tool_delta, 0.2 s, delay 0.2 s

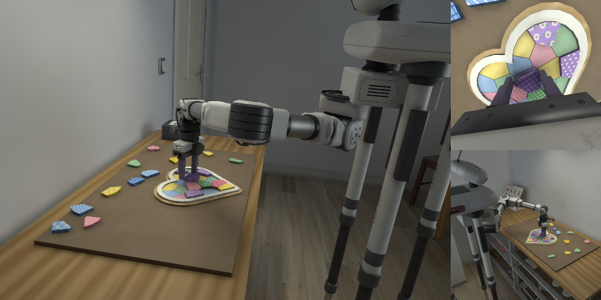R -95 455 1035, 0 100 0, 54 0 84, 55. Base. Camera 1332, 2 33 94, 100 -7 0

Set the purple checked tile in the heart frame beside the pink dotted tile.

R502500503500500500495 B500500500
